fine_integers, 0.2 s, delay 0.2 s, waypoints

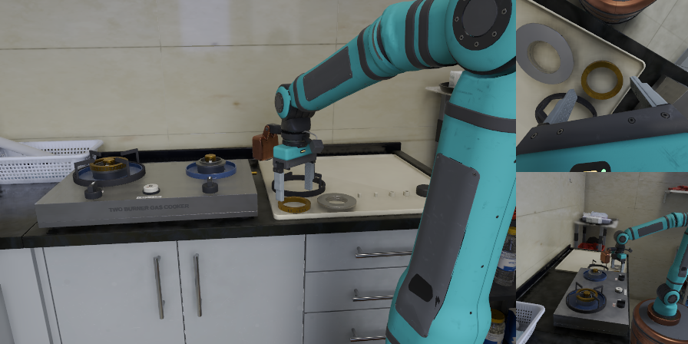R 480 119 50, 0 0 -100, -61 79 0, 97. Camera -461 302 402, 95 -9 -30, -10 -99 -2
47994,11925,4971,-10056,29723,-25,9720

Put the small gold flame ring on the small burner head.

47996,11927,2371,-9995,29798,-40,9720
